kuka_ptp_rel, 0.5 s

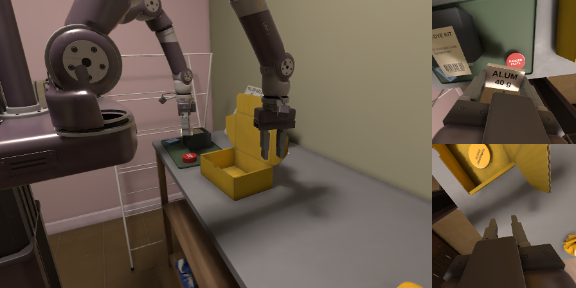R joints 2 30 30 86 0 33 -72, 474 -204 1022, -1 0 -100, 94 -35 -1, 32. L joints 14 36 27 94 -1 23 -40, 438 285 981, 0 1 -100, -45 -89 0, 73. Torso joints 847. Base. Camera 25 -677 1272, 47 82 -33, 86 -51 -3

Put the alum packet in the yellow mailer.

L: PTP_REL {A1 -13.48, A2 0.56, A3 -0.42, A4 -1.17, A5 -0.17, A6 1.23, A7 -6.68}
L: GRIP(71.2)
